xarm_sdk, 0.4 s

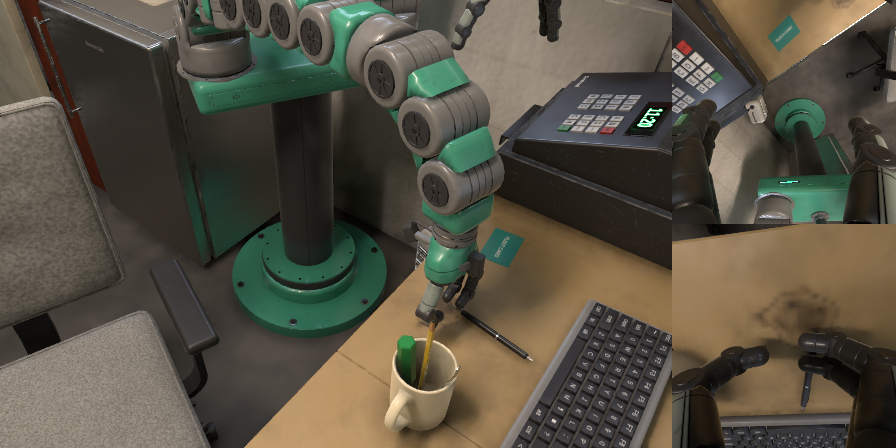R 840 -43 786, 9 1 -100, -46 89 -3, 25, tips 0 -22 129, 12 20 131, -12 20 131. L 615 140 1096, 0 0 -100, -11 -99 0, 126, tips 0 75 145, 12 -74 147, -12 -74 147. Camera 1269 -381 1428, -70 26 -67, 36 93 0
right.set_servo_cartesian([840.0, -43.2, 785.6, -178.4, 4.7, -152.7])
right.set_gripper_position(170)
right.move_thumb(0.0, -21.9, 129.4)
right.move_index(11.5, 20.3, 130.6)
right.move_middle(-11.5, 20.3, 130.6)
left.set_servo_cartesian([614.5, 140.0, 1096.4, 180.0, 0.0, -6.1])
left.set_gripper_position(850)
left.move_thumb(0.0, 75.2, 145.4)
left.move_index(11.5, -74.1, 146.5)
left.move_middle(-11.5, -74.1, 146.5)

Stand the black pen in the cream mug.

right.set_servo_cartesian([835.6, -6.7, 788.4, -179.3, 3.1, -156.7])
right.set_gripper_position(173)
right.move_thumb(0.0, -21.8, 129.3)
right.move_index(11.5, 20.1, 130.4)
right.move_middle(-11.5, 20.1, 130.4)
left.set_servo_cartesian([614.5, 139.7, 1096.3, 180.0, 0.0, -6.1])
